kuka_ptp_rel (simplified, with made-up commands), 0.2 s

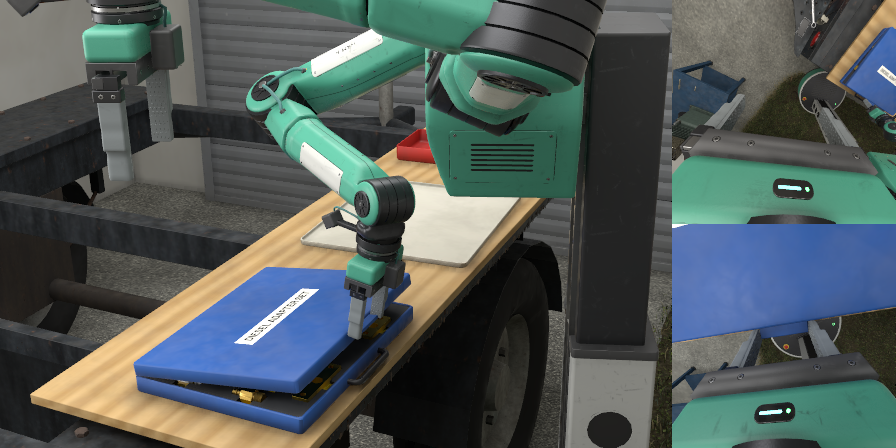R joints 65 6 -118 125 -133 90 -32, 252 16 96, 16 -5 -99, -33 -95 0, 70. L joints 24 111 -7 107 114 -101 14, 389 560 550, 0 0 -100, 0 -100 0, 110. Torso joints 862. Base. Camera 63 1437 827, 15 -92 -37, -99 -15 -4

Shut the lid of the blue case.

R: PTP_REL {A1 -1.94, A2 0.20, A3 -1.37, A4 -2.38, A5 -1.79, A6 -1.95, A7 -0.98}
R: GRIP(59.7)
L: PTP_REL {A1 -0.06, A2 0.03, A3 0.09, A4 -0.11, A5 0.04, A6 -0.06, A7 -0.07}
